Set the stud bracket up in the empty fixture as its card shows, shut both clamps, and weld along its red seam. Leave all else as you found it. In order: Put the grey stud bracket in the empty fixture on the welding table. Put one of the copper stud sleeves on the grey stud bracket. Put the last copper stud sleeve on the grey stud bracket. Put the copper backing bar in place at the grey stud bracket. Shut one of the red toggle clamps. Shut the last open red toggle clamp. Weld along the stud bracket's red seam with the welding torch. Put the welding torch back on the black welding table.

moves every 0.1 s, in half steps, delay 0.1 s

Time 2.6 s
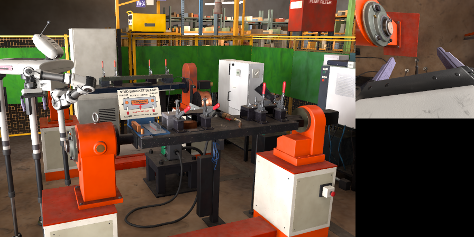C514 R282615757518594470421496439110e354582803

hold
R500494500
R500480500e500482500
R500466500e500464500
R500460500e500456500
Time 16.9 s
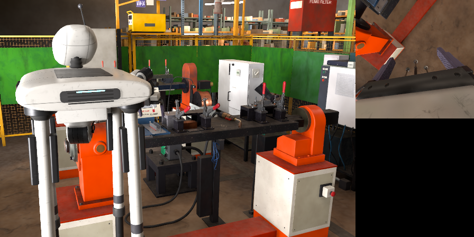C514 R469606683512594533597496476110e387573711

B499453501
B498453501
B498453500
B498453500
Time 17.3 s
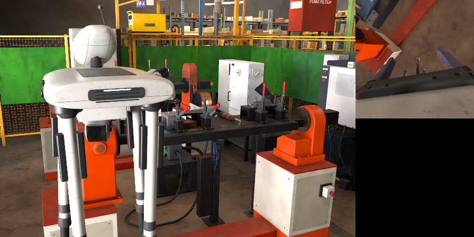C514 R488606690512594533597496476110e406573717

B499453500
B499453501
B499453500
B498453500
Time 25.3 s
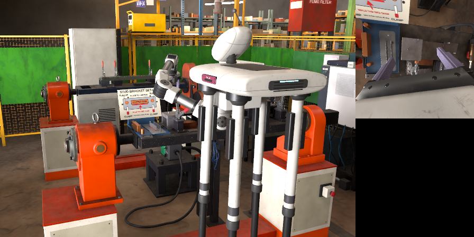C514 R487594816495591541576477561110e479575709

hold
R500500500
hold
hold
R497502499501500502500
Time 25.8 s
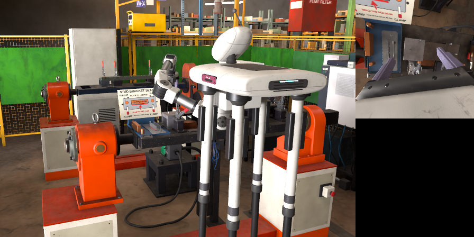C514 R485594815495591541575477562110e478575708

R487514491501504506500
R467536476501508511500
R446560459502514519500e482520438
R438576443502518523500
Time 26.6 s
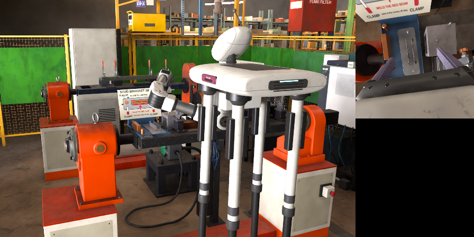C514 R469616798481587545589496545110e473584686

R493516481
R498504496
R501500502500500500500
hold
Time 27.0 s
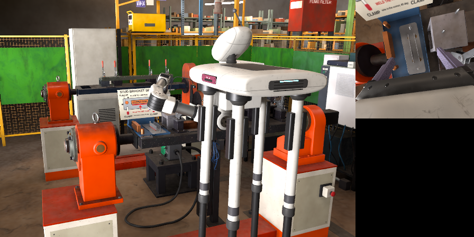C514 R467619795480587545591500541110e473586679

R500500500500500500486
R497510499
R493526499500500500466
R489538501
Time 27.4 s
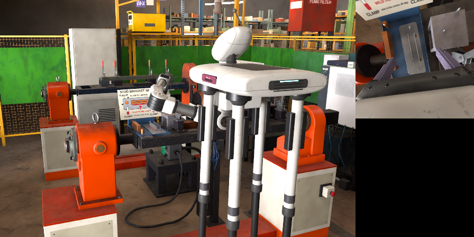C514 R467621795480587546591500541097e473587679

R488546499500500500476
R488542499
R491532500
R496518500
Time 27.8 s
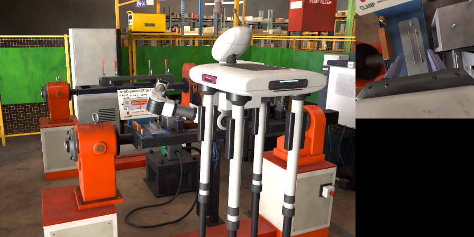C514 R464629795480587546591500541066e472591678

hold
hold
R498520505500500500497
R495540513500500500493
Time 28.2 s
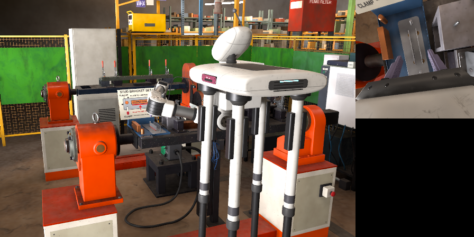C514 R464631795480587546591500541066e472592678

R493554519
R491556519500500500490
R491556519
R491552519
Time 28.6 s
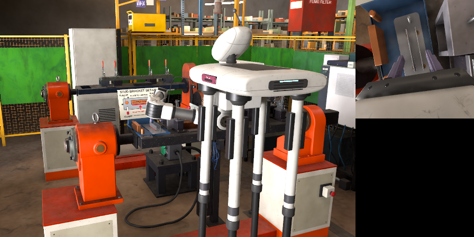C514 R462643799480587545591500541056e470597681

R493544519
R493534514
R493530514
R493526514500500500503
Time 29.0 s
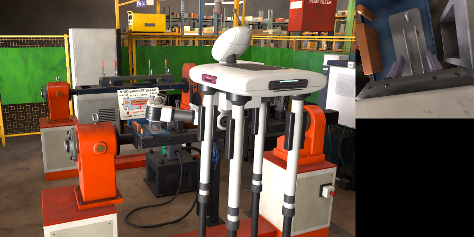C514 R460652803480587546591500541056e469603686

R497516508
R499508503500502500460
R499508503500502500460
R499508503500500500460
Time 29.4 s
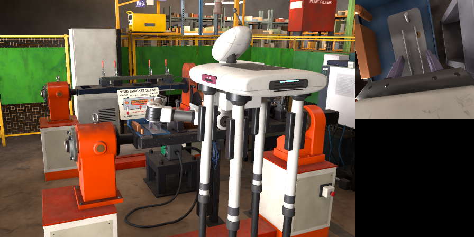C514 R460653804480587546591500541059e469603686

R498508501500500500460
R498508501500500500460
R498508501500500500460
R496508500500500500468
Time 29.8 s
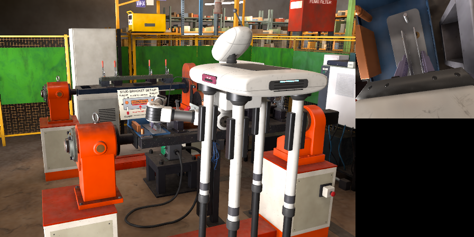C514 R460653804479586546591500541030e469603686

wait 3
R497486499
R496462497
R497432495
R501414493501498502500
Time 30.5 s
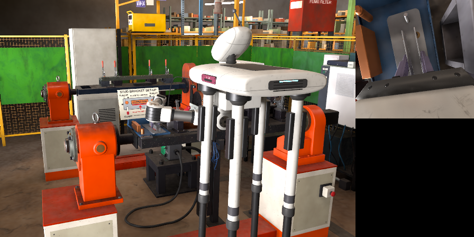C514 R460652804480587545591500541030e469602686

R502402495502496504500
R500400500504496503500
R499394507503494501500
R499388512501490502500
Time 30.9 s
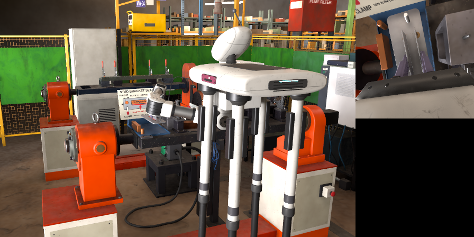C514 R460633803479587545591500542030e471593686

R503384516501490502500
R506388517502488504500
R515396522502480504500e517460545
R525408530501474502500e511484566
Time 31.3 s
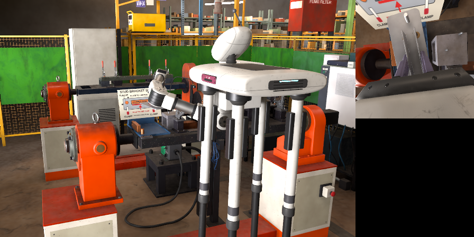C514 R461611806476587543587500550030e474581693

R537438536503468501500e510494573
R544464537504466503500e513496569
R547480535502466504500e515498570
R547484535501466502500
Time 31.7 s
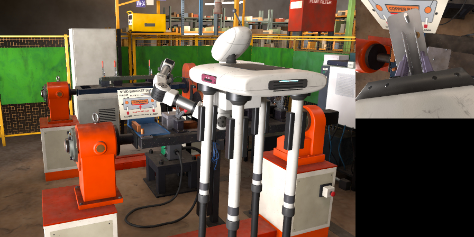C514 R469598814464586535570500571030e477579712

R547486535500464500500
R548486533501466502500
R550486532500466504500
R548488531499466503500
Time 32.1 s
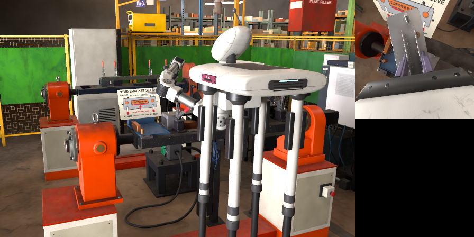C514 R477597821457587526551500586030e483575723

R548492531501466502500
R547500529501466502500
R548504526501466502500
R547510524501466502500
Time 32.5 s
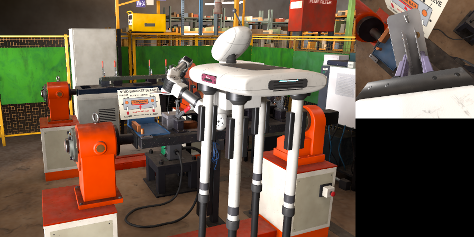C514 R487597828451586513526500597030e492572737

R546514523499466503500e549504559
R543516522499466503500e552504555
R545516521501466502500e550512556
R550520521501466502500e552516555
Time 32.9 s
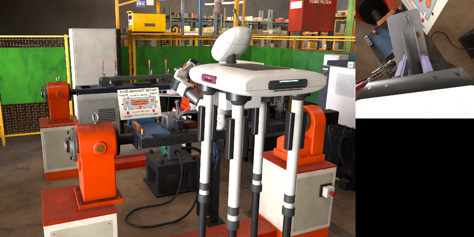C514 R497602834449586499499500600030e503573750

R558534519501466502500e553518552
R562550515500468500500e550516545
R558556506498474501500e537518531
R549554497498482501500e518520520
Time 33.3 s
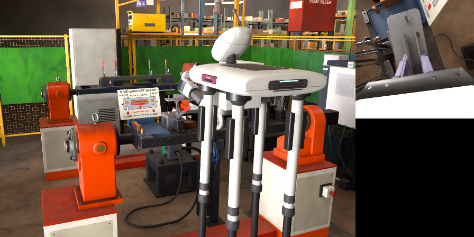C514 R509611839452586486472500596030e513578761

R533544487500490500500e496518506
R518530483500496500500e488510497
R507512486e492502497
Re500498500
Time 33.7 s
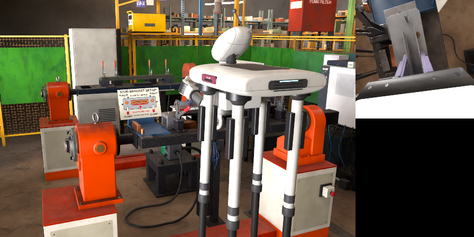C514 R516623837453586482463500593030e513582763

hold
R504490498498498501500
hold
R502492499
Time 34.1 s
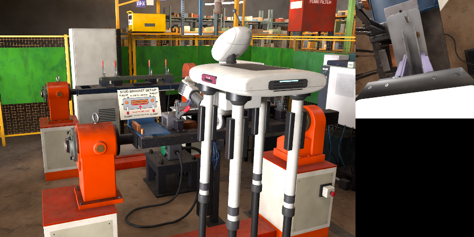C514 R516623836453586481463500593030e513582763

hold
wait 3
R503490496
R503488496
hold
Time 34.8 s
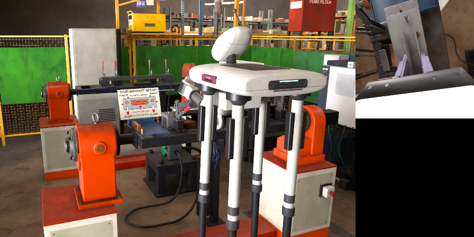C514 R516624836453586481462500593030e513582763

R501490497
hold
hold
R501492497
R497492495499498498500
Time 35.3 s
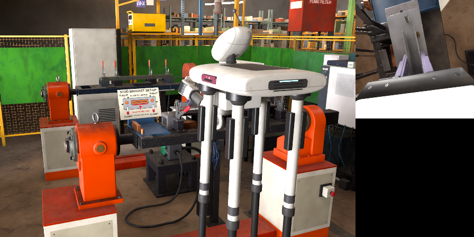C514 R516623836453586481462500593030e513582763

R494494492501498497500
R491494491501500497500
R494494492
R494494492501500497500
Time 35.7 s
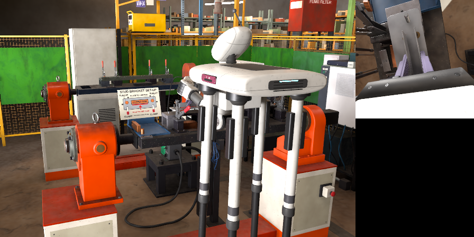C514 R514624835455587481462500592030e511582761

R494494492
R491494491501498497500
R494494492
R497496493499500498500
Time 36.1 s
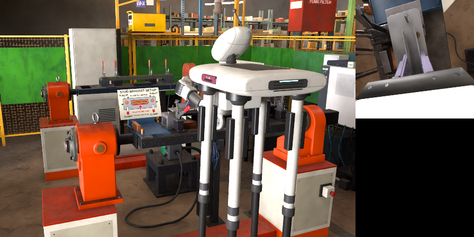C514 R513624833457588482461500592030e508582759

R497498495499500498500
R496500495
R497502495
R500502496500500500500
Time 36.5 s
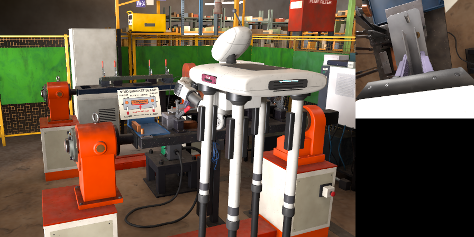C514 R511626833458589482461500592030e506582758

R499490498
hold
hold
hold
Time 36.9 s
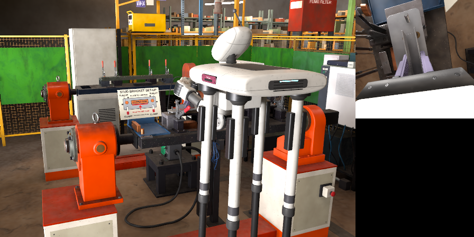C514 R511626833458589482461500592030e506582758

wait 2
R498490496
hold
R498492496498500501500
R498498496
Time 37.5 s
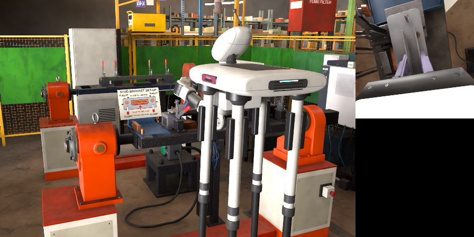C514 R511626832458589483461500592030e506582758

R498502496
R502490499
R499488498
hold
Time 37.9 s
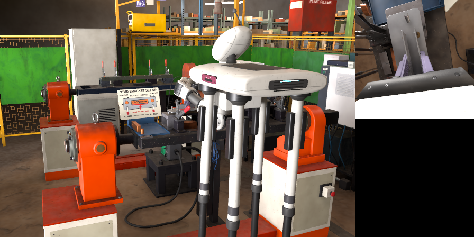C514 R511626832458589482462501592030e506582758

hold
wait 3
R501490497
R504490498
R504496498
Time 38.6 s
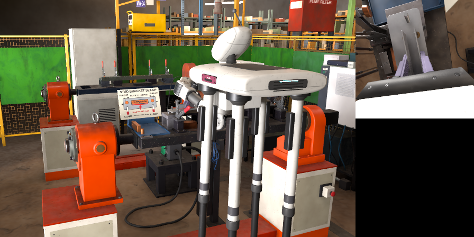C514 R511626832458589482461501592030e506582758

R504500498
R504504498
R504506498
R503506501
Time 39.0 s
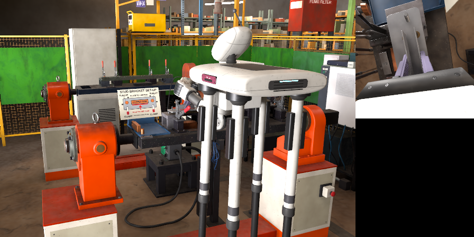C514 R511627832457588482461500592030e506582758

R499504503
R498502505
R502490499500500500500
hold
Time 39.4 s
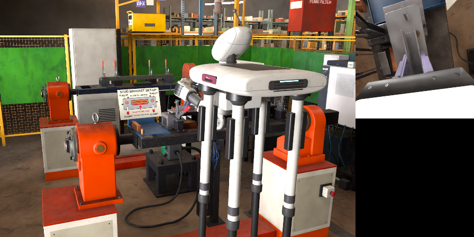C514 R511628833457588481462501592030e506584759

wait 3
R502492499
hold
hold
R502490499500500500500
R500494500
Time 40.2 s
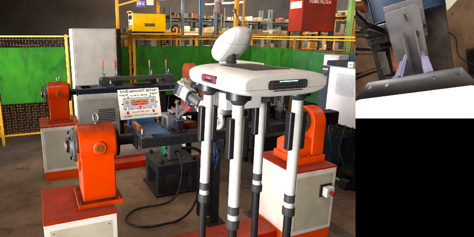C514 R511628832457589482461501592030e506583758

R501498502
R499500503500498500500
R499500507
R502492499500500500500
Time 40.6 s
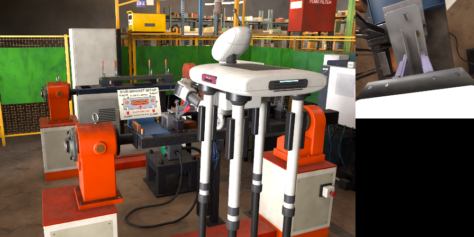C514 R511629833457588481462501593030e506584759

hold
hold
hold
hold
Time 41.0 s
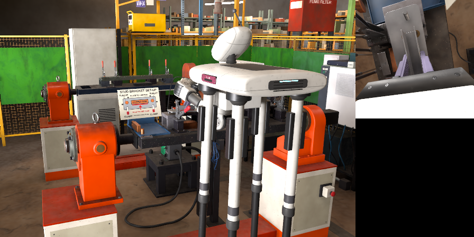C514 R511629833457588482462501593030e506583758

hold
R504492500
R509492500
R512492501501500497500
R506498499502500495500
R502500499502500495500
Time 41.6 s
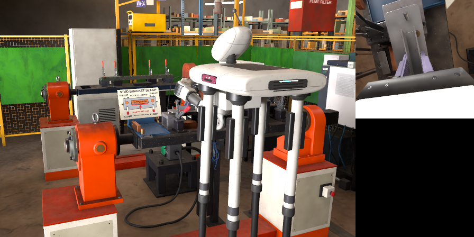C514 R513629833458589482462501593030e506584759

R499498503
R499494507
R496494511
R502492499500498500500
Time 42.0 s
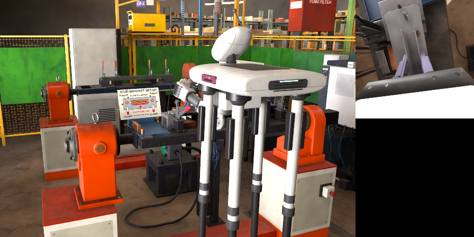C514 R512630833460590483463501593030e505584758

hold
hold
hold
hold
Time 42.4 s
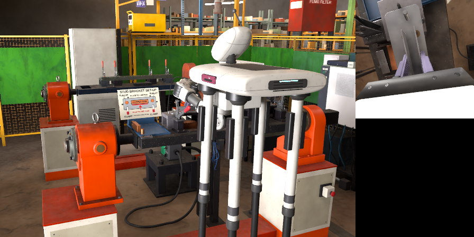C514 R513630833461591483463501593030e505584758

hold
R500502500501498502500
R500508500
R500508500
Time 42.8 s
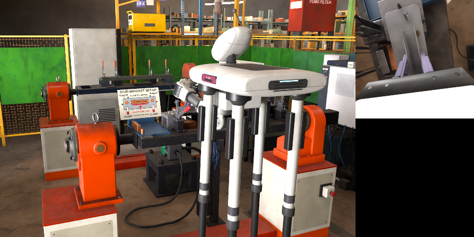C514 R513630833461591484463501593030e505585758

hold
R501508502498500501500
hold
R501494502
hold
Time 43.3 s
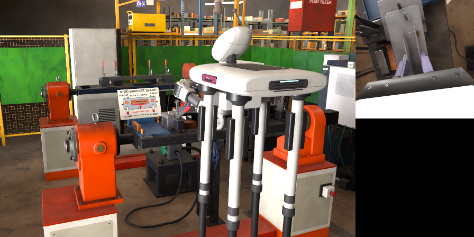C514 R513630833460590484463500593030e505585758

hold
hold
R502492499
hold
hold
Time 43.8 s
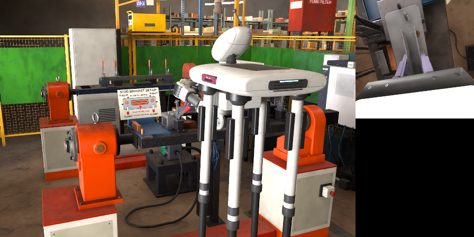C514 R513630833460590484463500593030e505584758

hold
R502492499498500501519
R500500500500500500500
hold
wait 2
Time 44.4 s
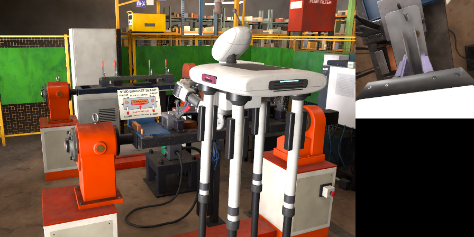C514 R512630833460590485463500593035e505584758

hold
hold
hold
hold
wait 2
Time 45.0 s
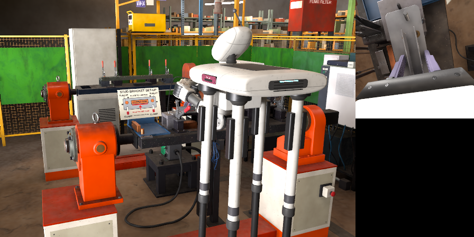C514 R513630833460590484463500593049e505584758

R501502502500498500500
hold
hold
R500500500
R504488503
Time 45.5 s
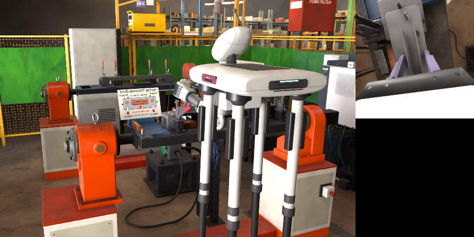C514 R513631834460590484462500593049e505585758

R507474506
R507454506500502500500
R502442504501504502500
R479432503500508504500
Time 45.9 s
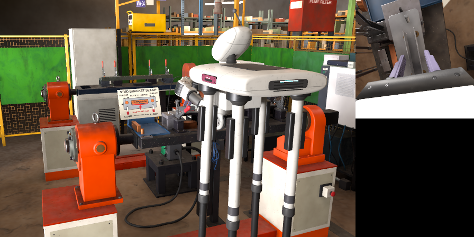C514 R514623835460590484463500593049e507582759

R457430498499512507500
R436442481499518507500
R420460462500520509504
R415480447500520509500
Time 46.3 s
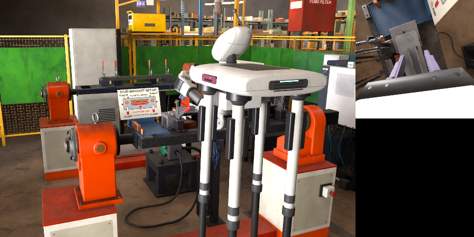C514 R501610831453588489475498597049e504573751

R420496438500520509503
R423504434500520509500
R423502434499520507500
R422502433499520507500
